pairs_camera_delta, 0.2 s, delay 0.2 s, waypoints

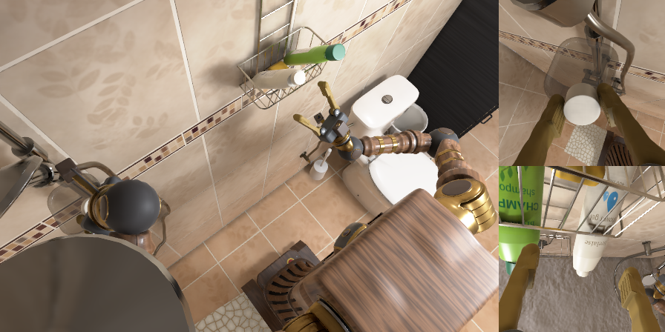R 160 -164 884, -63 -54 -55, -60 80 -10, 93. L -276 74 614, -59 10 80, 35 -86 36, 36. Camera 2215, 2 -39 -92

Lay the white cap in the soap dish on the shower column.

R: position x=+0 y=+0 z=-1 rotation rx=+0.2 ry=-0.3 rz=+0.1 | L: position x=-29 y=+2 z=+25 grip=-9
